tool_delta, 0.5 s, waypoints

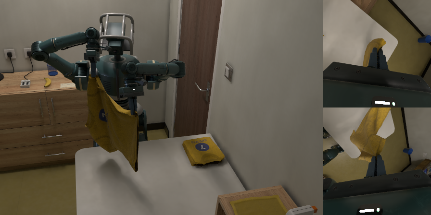R -326 736 1537, 4 88 -46, 0 -46 -89, 3. L -105 825 1328, 14 87 -48, -81 -18 -55, 3. Base. Camera 2077, 2 51 86, 100 -3 0

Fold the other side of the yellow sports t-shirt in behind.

R485519505498504494497 L500464489500500473497 B500500500
